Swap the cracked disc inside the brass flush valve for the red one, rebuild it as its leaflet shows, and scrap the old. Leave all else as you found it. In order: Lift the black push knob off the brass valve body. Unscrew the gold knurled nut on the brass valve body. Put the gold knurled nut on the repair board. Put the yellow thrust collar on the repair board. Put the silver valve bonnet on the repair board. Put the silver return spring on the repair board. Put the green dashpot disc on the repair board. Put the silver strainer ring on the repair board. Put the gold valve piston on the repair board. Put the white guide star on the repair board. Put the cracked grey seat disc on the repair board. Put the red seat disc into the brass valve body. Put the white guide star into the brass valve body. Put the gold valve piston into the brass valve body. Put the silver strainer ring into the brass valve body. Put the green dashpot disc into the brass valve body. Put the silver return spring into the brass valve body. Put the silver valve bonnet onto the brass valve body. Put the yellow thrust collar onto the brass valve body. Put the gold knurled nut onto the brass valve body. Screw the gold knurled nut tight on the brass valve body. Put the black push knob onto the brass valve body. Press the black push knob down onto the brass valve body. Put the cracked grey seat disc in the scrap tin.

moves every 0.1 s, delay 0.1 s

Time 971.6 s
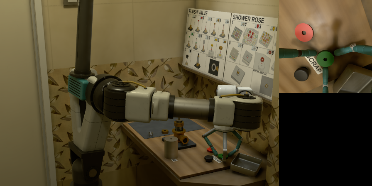C516 R582682626500600500579500438048t500470667i527515668m474515667e575597538

R499492500t500503500i497499500m502499501
R498483501t500502499i497499499m502499499
R493467506t500505498i494497497m505497498
R486455511t500507497i492495496m508495496
R478448518t500500501i500500501m500500501
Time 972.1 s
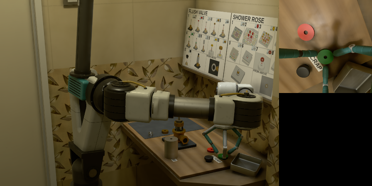C516 R581678626500600500579500438041t500473666i523514667m477513666e575595538

R471446523
R467446528
R463448530m498501501e500473534
R461450532e499474535
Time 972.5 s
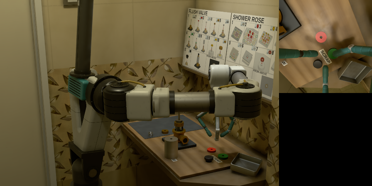C516 R574661633500600500579500438040t500473667i523513667m477513667e576588544

R459453533
R458455535
R456457536
R455461538
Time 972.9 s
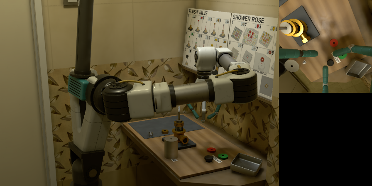C516 R563647643500600500579500438041t500473667i523513667m477513667e576580558

R453468538
R455481537
R461496532
R471517523
